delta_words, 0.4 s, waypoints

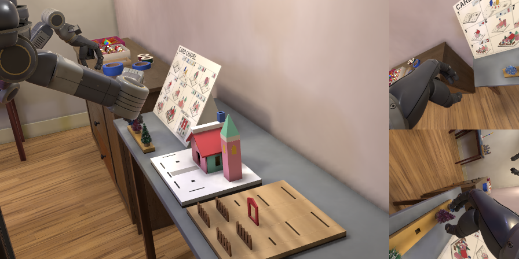R -273 578 1527, 29 88 37, -78 0 63, 39, tips 15 20 125, 24 74 126, 7 74 126, -10 40 66, -22 40 59. L -433 412 1685, 0 100 0, -70 0 -72, 28, tips 15 -25 124, 24 -68 125, 6 -68 125, -10 -40 66, -21 -39 59. Base. Camera 635, -4 39 92, 100 9 0

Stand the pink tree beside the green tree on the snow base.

R right 1 down 9 away 1 tipaway 0t500500500i500500500m500500500r500500500l500500500 L right 0 tipaway 0 close 1t500499500i500501500m500501500r500500500l500500500 B500500500
